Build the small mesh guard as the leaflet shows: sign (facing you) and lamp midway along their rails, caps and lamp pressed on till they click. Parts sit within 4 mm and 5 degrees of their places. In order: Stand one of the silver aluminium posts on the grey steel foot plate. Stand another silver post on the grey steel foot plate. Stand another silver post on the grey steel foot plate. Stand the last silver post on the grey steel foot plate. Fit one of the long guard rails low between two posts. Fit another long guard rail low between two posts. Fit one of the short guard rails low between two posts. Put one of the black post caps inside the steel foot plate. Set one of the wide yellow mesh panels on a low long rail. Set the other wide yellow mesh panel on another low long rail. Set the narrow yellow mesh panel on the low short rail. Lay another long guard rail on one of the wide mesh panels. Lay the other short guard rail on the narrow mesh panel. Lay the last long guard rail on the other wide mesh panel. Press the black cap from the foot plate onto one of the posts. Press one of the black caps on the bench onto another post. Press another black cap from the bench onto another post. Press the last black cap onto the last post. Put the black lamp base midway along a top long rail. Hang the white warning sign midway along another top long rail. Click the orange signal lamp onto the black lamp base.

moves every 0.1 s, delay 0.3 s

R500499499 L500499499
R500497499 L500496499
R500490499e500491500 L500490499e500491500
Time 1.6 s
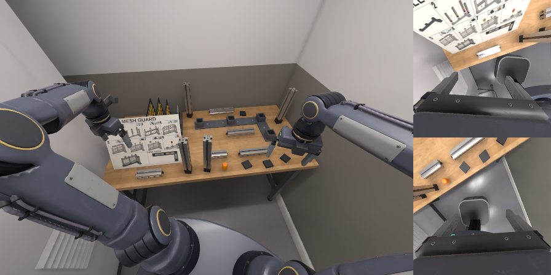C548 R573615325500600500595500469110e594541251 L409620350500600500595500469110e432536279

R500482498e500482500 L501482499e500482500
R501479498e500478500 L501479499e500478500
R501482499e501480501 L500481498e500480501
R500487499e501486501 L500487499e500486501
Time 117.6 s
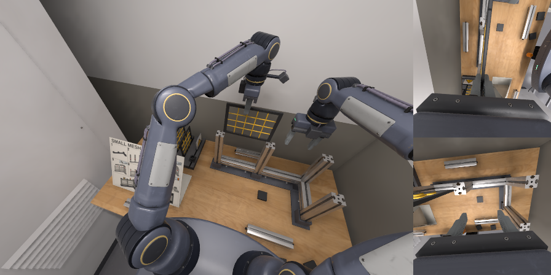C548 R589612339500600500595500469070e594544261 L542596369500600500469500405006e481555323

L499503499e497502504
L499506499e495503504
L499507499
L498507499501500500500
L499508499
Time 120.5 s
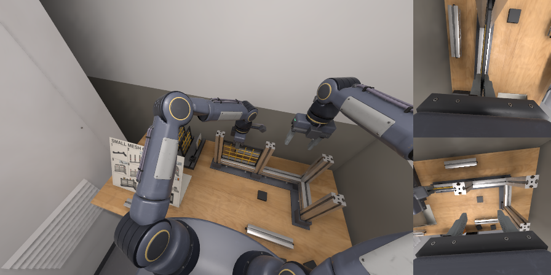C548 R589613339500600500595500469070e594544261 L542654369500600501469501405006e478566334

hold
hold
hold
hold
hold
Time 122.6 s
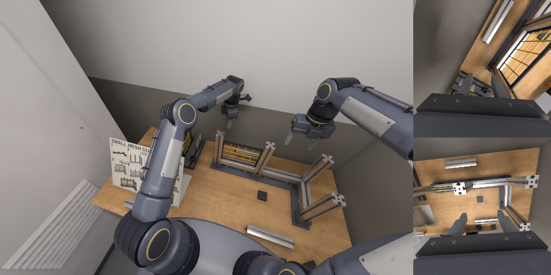C548 R589613339500600500595500469070e594544261 L530642400500600500520500402042e480575339

L453505500500481500500
L450505496500481500500
L450505495500481500500
L449505495500481500500e468491493
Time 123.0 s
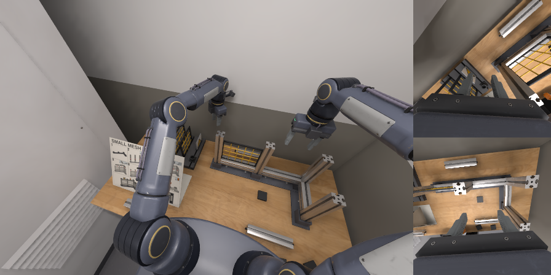C548 R589613339500600500595500469070e594544261 L513644406500600501547501412042e471574340

L450505494500481500500
L449505494500481500500
L449505494500482500500
L450506494500482500500
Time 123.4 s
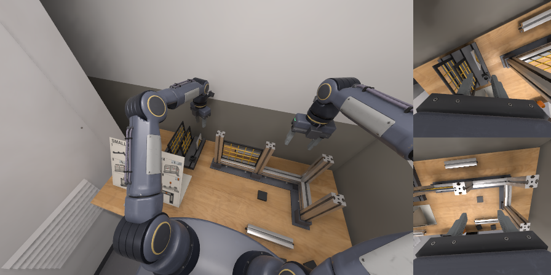C548 R589613339500600500595500469070e594544261 L491647405500600500571501429042e456567337

L449509494500481500500
L452512495499482500500
L469518496500488500500
L485523498500495500500
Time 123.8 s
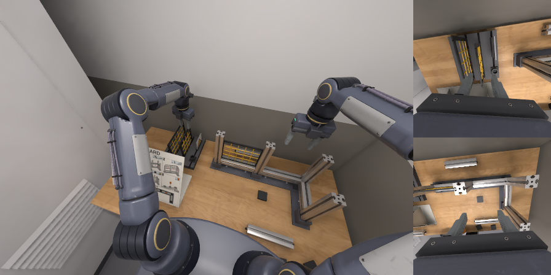C548 R589612339500600500595500469070e594544261 L469649403500600501588500452042e445563332

L496515498500499500500
hold
hold
hold
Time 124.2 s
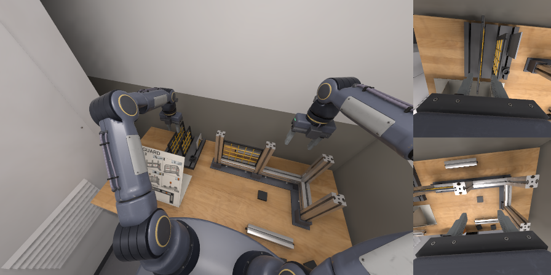C548 R589612339500600500595500469070e594544261 L455657401500600500595500469042e439565332

hold
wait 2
L501499499
hold
L501499499
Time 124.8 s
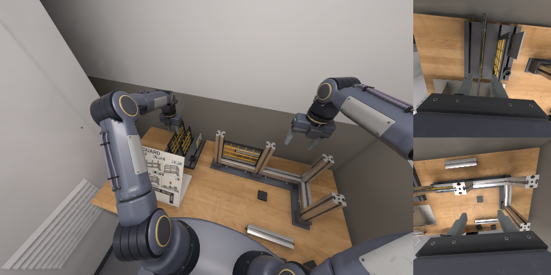C548 R589612339500600500595500469070e594544261 L454658401500600500595500469042e439565332

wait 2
L501509500
L501520500500499500500
L500525499
L500523499
L500520498
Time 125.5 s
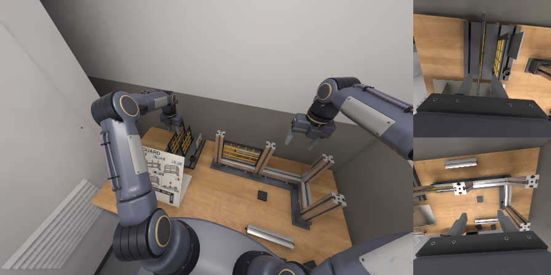C548 R589612339500600500595500469070e594544261 L455660402500600500595500469042e440566333

L500514499
L500507499
hold
hold
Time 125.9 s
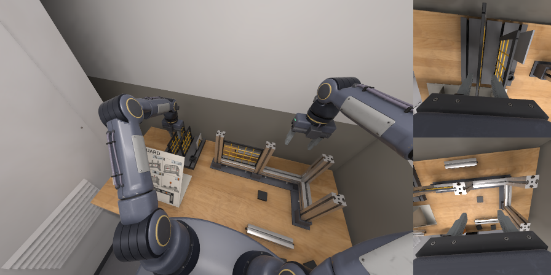C548 R589612339500600500595500469070e594544261 L455670401500600500595500470042e440570336

L500499499500500500460
L500499499500500500460
L500499499500500500460
L500499499500500500467
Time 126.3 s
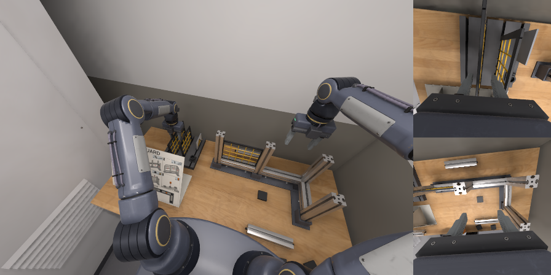C548 R589612339500600500595500469070e594544261 L455672401500600500595500470042e440571337

hold
hold
hold
hold
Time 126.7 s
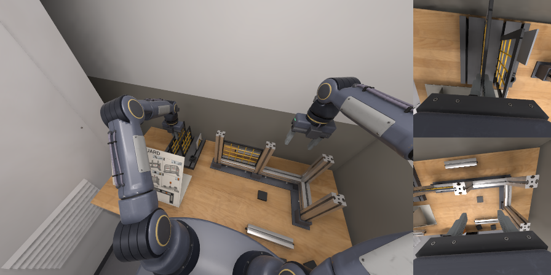C548 R589612339500600500595500469070e594544261 L455672401500600500595500470006e440571337

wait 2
R492490502 L500482499
R483479504 L500465499
R477472506 L500453500
R474469507 L500448499
R474469507e493502514 L500447499
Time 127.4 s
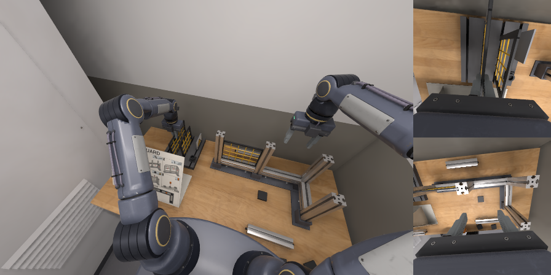C548 R587610340500600500595500469070e593544261 L455668401500600500595500470006e440570336

R474470507 L499446499
R479476505 L497448498
R485482503 L495448498
R493490501 L491449497
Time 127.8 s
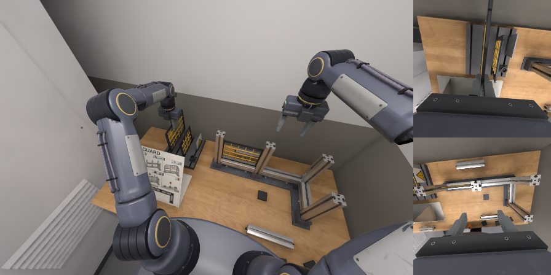C548 R576596343500600500595500469070e590543265 L455646401500600499595500470006e440561330

L486449496
L479453493
L472458492
L468458491
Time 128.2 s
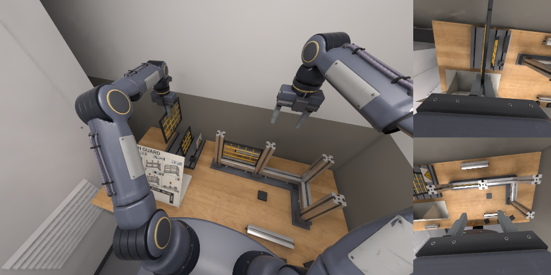C548 R570590345500600500595500469070e587544269 L451623401500600499595500470006e440556324

L469461491
R500499499 L473466493
L480474494
L490486496
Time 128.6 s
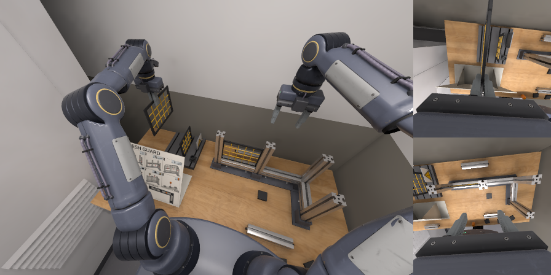C548 R570590345500600500595500469070e587544269 L439605398500600499595500470006e438553320

hold
hold
hold
hold
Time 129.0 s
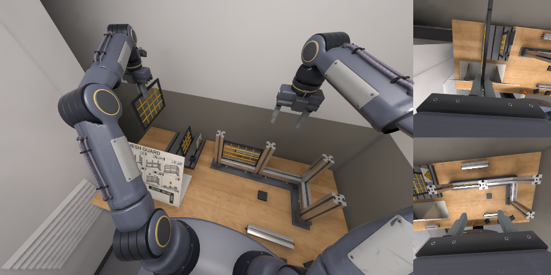C548 R570590345500600500595500469070e587544269 L432596396500600500595500470006e437553319

hold
hold
R501499498
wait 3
B501497500
B502488500
R502500498 B504475500
B506463500
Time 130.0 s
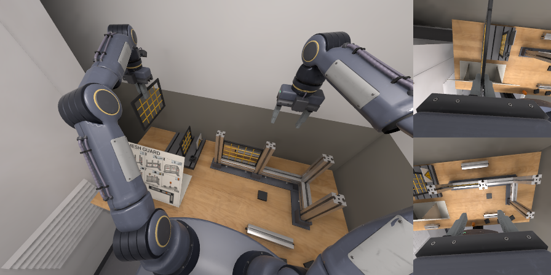C548 R570590345500600500595500469070e587544269 L432596396500600500595500470006e437553319

B508453500
B509446500
B510440500
B510439499
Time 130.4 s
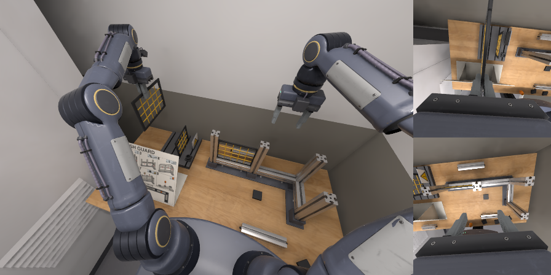C548 R571590345500600500595500469070e588544269 L433596396500600500595500470006e438552319

B510440499
B509445500
B508452500
B506460500
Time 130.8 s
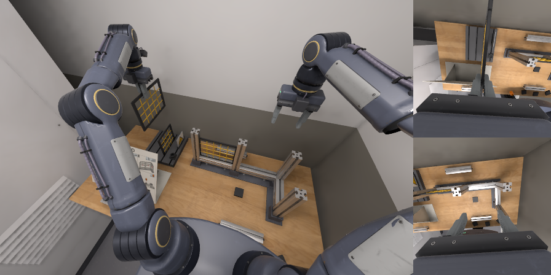C548 R570590345500600500595500469070e587544269 L432596396500600500595500470006e437553319

B505471500
B503485500
hold
hold
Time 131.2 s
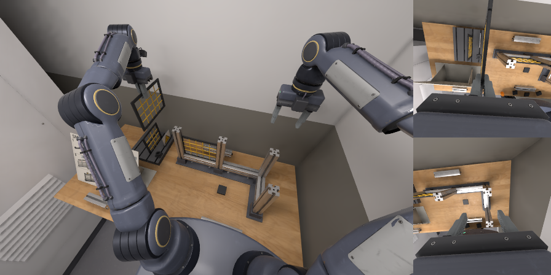C548 R570590345500600500595500469070e586544269 L432596396500600500595500470006e436553319

hold
hold
hold
hold
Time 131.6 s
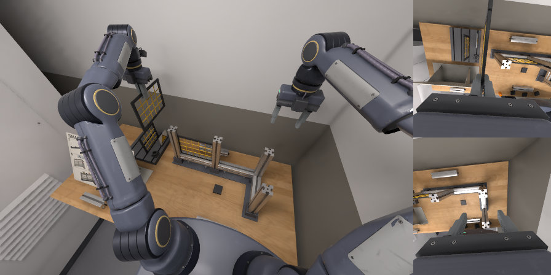C548 R570590345500600500595500469070e587543269 L432596396500600500595500470006e437553319

hold
L517497496500506500500
L534496494500513500500
L545494492501517500500
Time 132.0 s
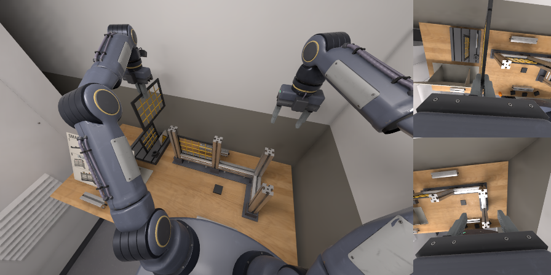C548 R570590345500600500595500469070e587544269 L432596396500600500595500470006e437553319

L550494491501518500500
L550494491500519500500
L551495492500519500500
L551495492500519499500
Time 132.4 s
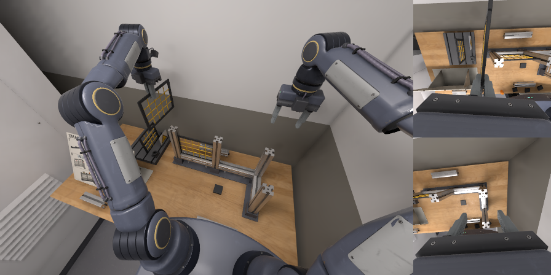C548 R570590345500600500595500469070e587544269 L444595394500600500589500455006e440550317

L550495492500519499500
L549494492500518500500
L551494492500519500500
L552495492500520499500
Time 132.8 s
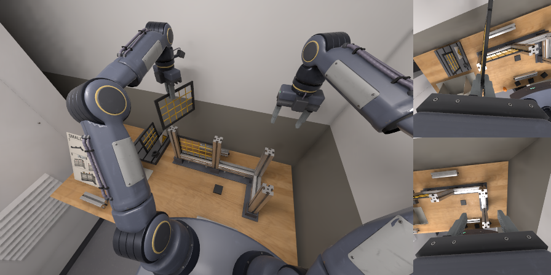C548 R570590345500600500595500469070e587544269 L467594391500600500572500431006e446548317

L549495491501519499500
L549495490501519499500
L548495488500519500500
L546495485500519500500
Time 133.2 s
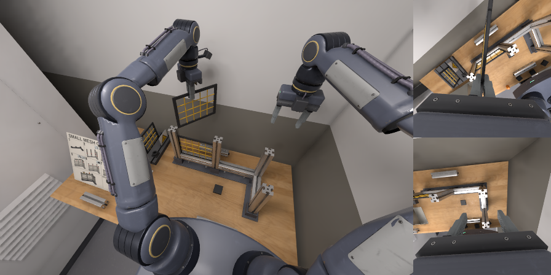C548 R570590345500600500595500469070e587544269 L488592388500600499550500413006e454549320

L543495483500518500500
L542495479500519499500
L540495476500519499500
L537495471500519500500
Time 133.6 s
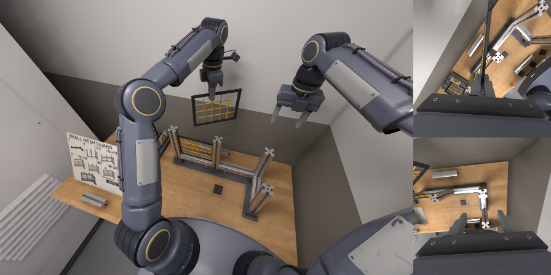C548 R570590345500600500595500469070e587543269 L509590383499600500522500403006e465551322

L534497468500519500500
L531500464500518499500
L527505464500517499500e502496494
L515515476500511499500
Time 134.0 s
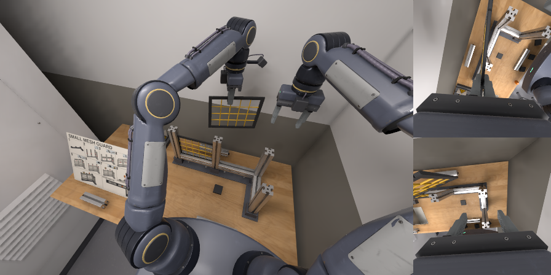C548 R570590345500600500595500469070e587543269 L525589375500600500497500400006e473551320

L506522489500505500500
L500515497
L499504499
hold
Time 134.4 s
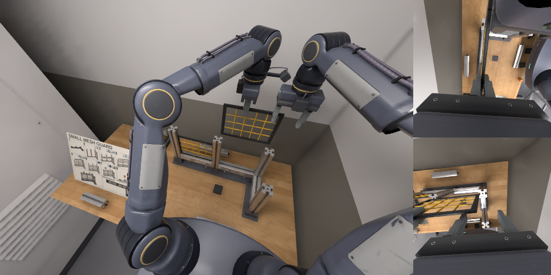C548 R570590345500600500595500469070e586544269 L538592360500600500470500405006e474548318

hold
hold
hold
hold
hold
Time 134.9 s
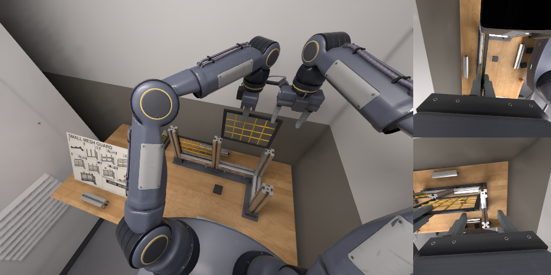C548 R570590345500600500595500469070e587544269 L539596360500600500469500405006e473548318

hold
L499499499
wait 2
L498502499
L498505499
L499507499501500499500
L499507500
L499508500
L499509499
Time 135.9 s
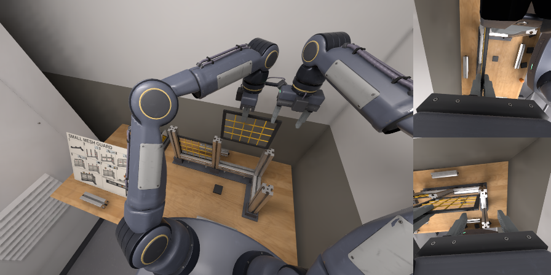C548 R570590345500600500595500469070e587544269 L538598360500600500469500405006e472548318

L499509498
L499508499
L499505499
hold
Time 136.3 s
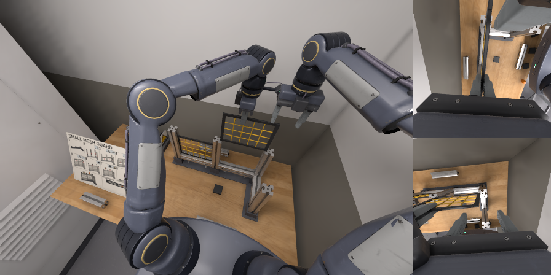C548 R570590345500600500595500469070e587544269 L538602360500600501469501405006e471548318

hold
hold
L500513499
L500527499
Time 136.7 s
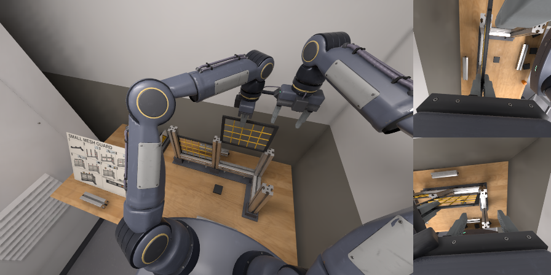C548 R570590345500600500595500469070e587544269 L538604360500600501469501405006e471549319

L499535499
L499537499
L499538499
L499536499
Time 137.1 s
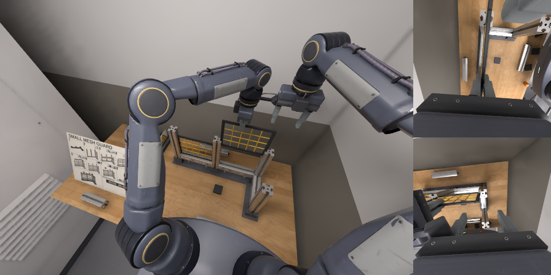C548 R570590345500600500595500469070e587544269 L538612360500600501469501405006e470549320

L500536499
L499538499
L499537499
L499536499
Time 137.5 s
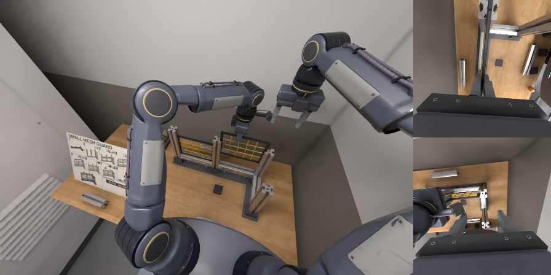C548 R570590345500600500595500469070e587544269 L538630360500600501469501405006e471552323

L499531499
L499525499
L499518498
L500511499e501507507
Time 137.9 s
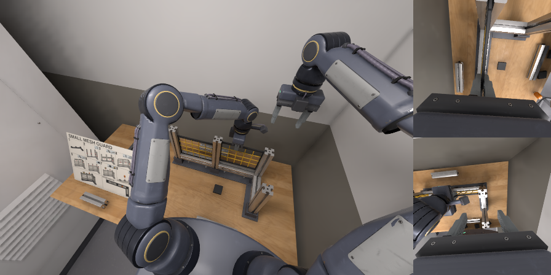C548 R570590345500600500595500469070e587544269 L538646360500600501469501405006e473556327

L499505499
hold
hold
hold
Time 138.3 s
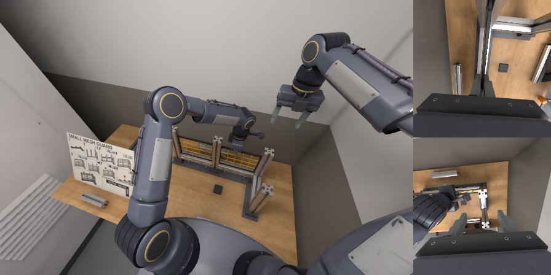C548 R570590345500600500595500469070e587544269 L538654360500600501469501405006e474560330

L499502499500500500524
hold
hold
hold
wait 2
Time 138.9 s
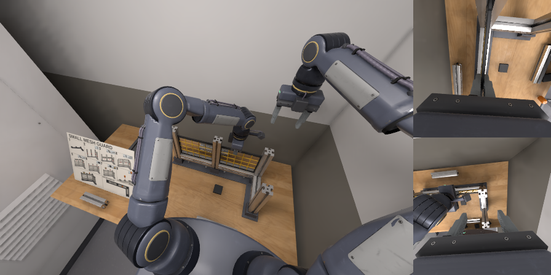C548 R570590345500600500595500469070e587544269 L538654360500600501469501405006e474560330

hold
L500499499
hold
hold
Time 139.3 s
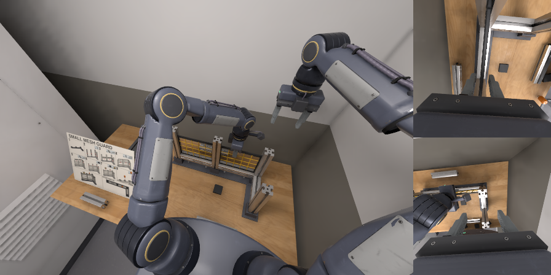C548 R570590345500600500595500469070e587544269 L538655360500600501469501405030e474560330

hold
L499482499
L499464499
L496453500500498500500
L491452502500497500512
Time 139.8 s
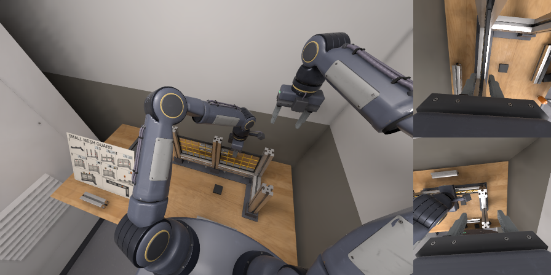C548 R570590345500600500595500469070e587544269 L538655360500600501469501405030e474560330

L479456507499493500500
L467466513499489500500
L457479517500485500500
L453491517500484500500
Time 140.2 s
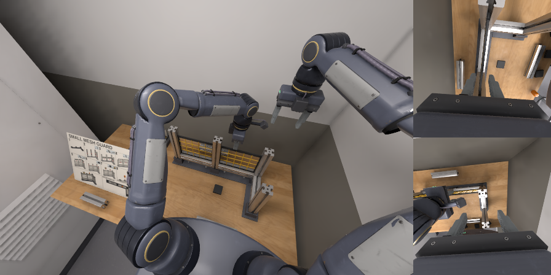C548 R570590345500600500595500469070e587544269 L536636360500600501471501404030e470554325

L452498518500483500500
L451502519500483500500
L450503519500482500500
L450502518500483501500
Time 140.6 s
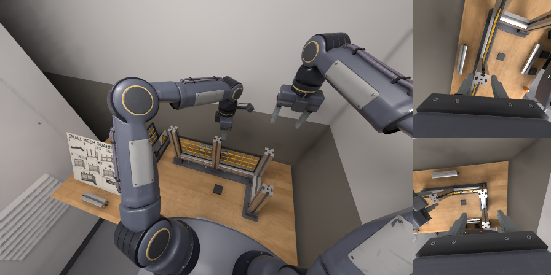C548 R570590345500600500595500469070e587544269 L519626367500600501492501400042e459549320

L451502518500483501500
L451502518500483500500
L452502518500483500500
L452502518500483500500
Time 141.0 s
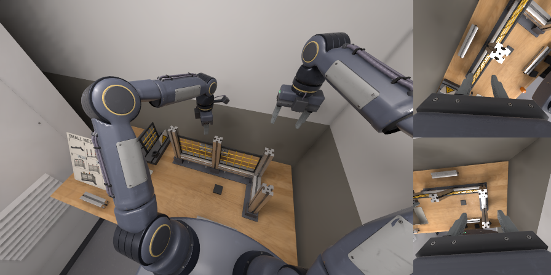C548 R570590345500600500595500469070e587544269 L498628376500600501518501402042e450547317

L452502518500483500500
L452502518500483500500
L452502518500483500500
L450502519500483501500
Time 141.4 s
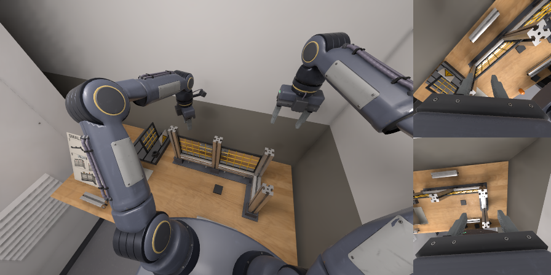C548 R570590345500600500595500469070e587544269 L476629385500600500543500410042e444548316

L451502519500483501500
L453502518500483500500
L452502518501483500500
L451503518501483500500
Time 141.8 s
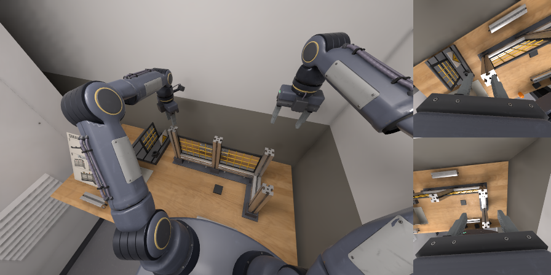C548 R570590345500600500595500469070e587544269 L455630394500600500565500424042e439551319

L453507518501484500500
L454512517500484500500
L457521516500485501500
L465530514500487501500
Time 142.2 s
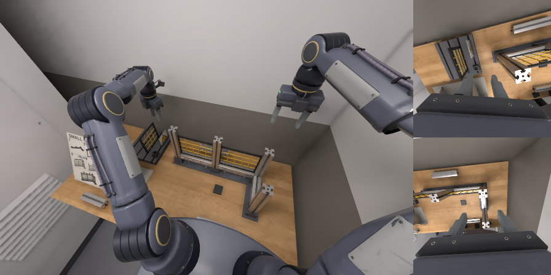C548 R570590345500600500595500469070e587544269 L433631402500600500583500444042e435558325

L474539510501490500500
L483543506501494500500
L491539502
L498529500501499501500
